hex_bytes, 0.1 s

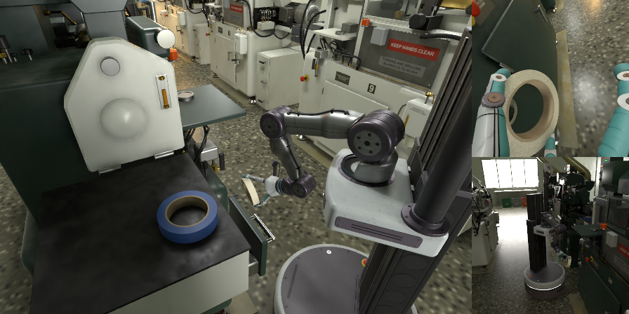R 70 721 847, -63 50 59, 64 77 3, 119, tips 0 -66 124, 75 44 111, -63 36 121. Camera 1287, -1 57 82, 100 2 0

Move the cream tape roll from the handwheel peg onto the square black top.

86A7A075673974868B000800800800800800800800800800
